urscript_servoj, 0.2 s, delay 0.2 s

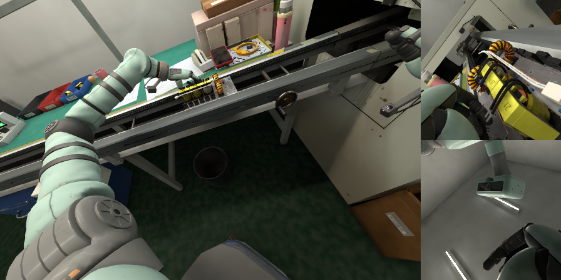R joints 86 37 -45 68 -135 -98 -139, 606 -7 959, 12 88 47, -84 -17 52, 9, tips 13 24 104, 13 55 105, 6 36 62. L joints 31 91 1 83 143 -69 -34, 602 458 783, 18 -10 -98, -68 70 -20, 11, tips 15 -23 90, 15 -56 92, 5 -36 62. Torso joints 44. Camera 289 55 1101, 35 50 -79, 55 -79 -27
servoj([1.4960, 0.6515, -0.7905, 1.1793, -2.3478, -1.7067, -2.4229]) # right
rq_move(227) # right
set_thumb([0.013, 0.024, 0.104]) # right
set_index([0.013, 0.055, 0.105]) # right
set_middle([0.006, 0.036, 0.062]) # right
servoj([0.5343, 1.5939, 0.0255, 1.4524, 2.4913, -1.2060, -0.6021]) # left
rq_move(221) # left
set_thumb([0.015, -0.023, 0.090]) # left
set_index([0.015, -0.056, 0.092]) # left
set_middle([0.005, -0.036, 0.062]) # left
set_torso([0.044])

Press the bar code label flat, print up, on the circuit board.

servoj([1.4959, 0.6521, -0.7904, 1.1804, -2.3479, -1.7061, -2.4232]) # right
rq_move(226) # right
set_thumb([0.013, 0.025, 0.104]) # right
set_index([0.013, 0.056, 0.105]) # right
servoj([0.5209, 1.6071, 0.0282, 1.4763, 2.4677, -1.1840, -0.5919]) # left
rq_move(219) # left
set_thumb([0.015, -0.023, 0.091]) # left
set_middle([0.005, -0.037, 0.062]) # left
